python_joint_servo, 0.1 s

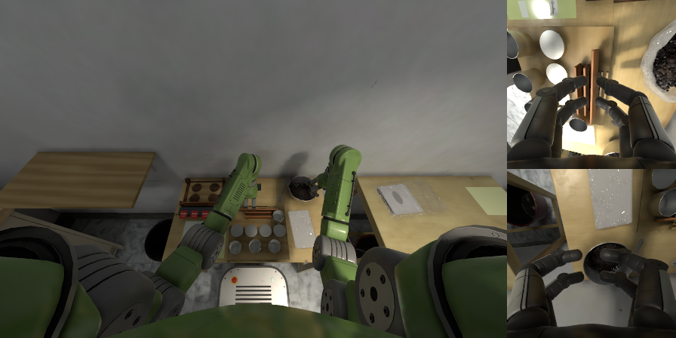R joints 16 -8 42 81 116 153 14, 457 -307 159, -1 0 -100, 8 100 0, 22, tips 18 -19 131, 18 19 131, -18 19 131, -18 -19 131. L joints -24 -4 48 54 132 138 -27, 434 15 99, -19 0 -98, 98 -1 -19, 12, tips 18 14 147, 18 -14 147, -18 -14 146, -18 14 146. Torso joints 768. Base. Head 0 55. Camera 105 -1 854, 57 0 -82, 0 -100 0
right.servo_j([0.283, -0.145, 0.735, 1.409, 2.020, 2.671, 0.249])
right.gripper.move(0.022)
right.move_thumb(0.018, -0.019, 0.131)
right.move_index(0.018, 0.019, 0.131)
right.move_middle(-0.018, 0.019, 0.131)
right.move_ring(-0.018, -0.019, 0.131)
left.servo_j([-0.427, -0.072, 0.843, 0.939, 2.311, 2.403, -0.475])
left.gripper.move(0.012)
left.move_thumb(0.018, 0.014, 0.147)
left.move_index(0.018, -0.014, 0.147)
left.move_middle(-0.018, -0.014, 0.146)
left.move_ring(-0.018, 0.014, 0.146)
torso.move(0.768)
base.move(0.000, 0.000, 0.000)
head.move(-0.002, 0.959)

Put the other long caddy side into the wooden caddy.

right.gripper.move(0.023)
right.move_index(0.018, 0.020, 0.131)
right.move_middle(-0.018, 0.020, 0.131)
right.move_ring(-0.018, -0.020, 0.131)
left.servo_j([-0.437, -0.057, 0.824, 0.937, 2.322, 2.390, -0.455])
